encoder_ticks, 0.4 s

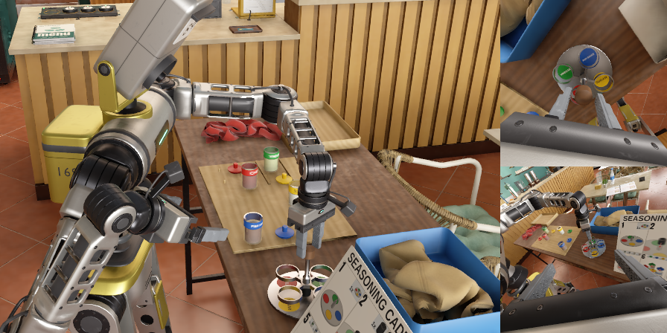R joints -20 48 75 142 -51 92 -10, 235 -266 371, 47 74 -48, 80 -59 -11, 110. L joints 86 14 -95 88 87 -85 -144, 437 6 142, -1 1 -100, -62 -78 0, 44. Torso joints 486. Base. Camera 416 -1182 949, -9 89 -46, 99 11 2
1821,2595,2897,3668,1467,3097,1936,110,3031,2204,972,3047,3040,1078,408,44,486,0,0,2048

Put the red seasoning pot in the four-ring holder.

1821,2595,2897,3669,1467,3097,1936,110,3078,2281,1016,3094,3071,1032,418,48,486,0,0,2048
